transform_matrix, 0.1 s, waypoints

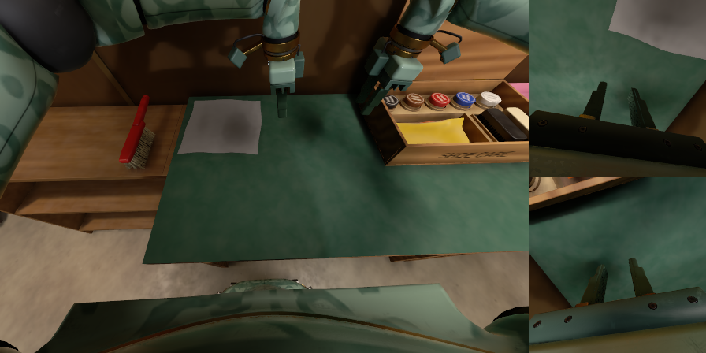R 573 -270 904, 0 10 -99, -100 2 0, 34. L 573 -62 903, -1 -10 -99, 100 -3 -1, 34. Base. Head -3 60. Camera 206 -2 1198, 50 -2 -87, -5 -100 0
right matrix: -0.018 -1.000 -0.002 0.573 -0.995 0.018 0.102 -0.270 -0.102 0.004 -0.995 0.904; gripper: 0.034
left matrix: 0.025 1.000 -0.012 0.573 0.995 -0.026 -0.101 -0.062 -0.101 -0.009 -0.995 0.903; gripper: 0.034
base: 0.000 0.000 0.000
head: -0.046 1.049

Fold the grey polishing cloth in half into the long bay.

right matrix: -0.025 -1.000 -0.001 0.573 -0.994 0.025 0.103 -0.271 -0.103 0.004 -0.995 0.904
left matrix: 0.026 1.000 -0.014 0.573 0.995 -0.027 -0.100 -0.062 -0.100 -0.012 -0.995 0.903
base: 0.001 0.020 -0.001
head: -0.046 1.047
